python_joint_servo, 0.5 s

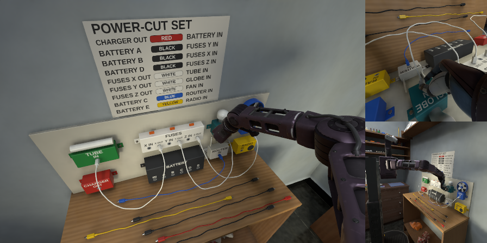R joints 93 42 -115 73 87 -42 -92, 646 -269 1029, 71 -40 -58, -17 70 -70, 0, tips 14 33 104, 13 51 105, 6 38 52, -9 36 47, -19 35 43. Torso joints 784. Base. Head -8 38. Camera 135 -15 1519, 79 -11 -61, -14 -99 0
arm.servo_j([1.620, 0.732, -2.006, 1.270, 1.525, -0.731, -1.613])
arm.gripper.move(0.000)
arm.move_thumb(0.014, 0.033, 0.104)
arm.move_index(0.013, 0.051, 0.105)
arm.move_middle(0.006, 0.038, 0.052)
arm.move_ring(-0.009, 0.036, 0.047)
arm.move_little(-0.019, 0.035, 0.043)
torso.move(0.784)
base.move(0.000, 0.000, 0.000)
head.move(-0.136, 0.656)

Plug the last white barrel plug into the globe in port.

arm.servo_j([1.623, 0.748, -2.020, 1.313, 1.461, -0.698, -1.532])
arm.move_thumb(0.016, 0.049, 0.096)
arm.move_index(0.017, 0.030, 0.097)
arm.move_little(-0.018, 0.035, 0.043)
base.move(0.000, 0.000, -0.001)
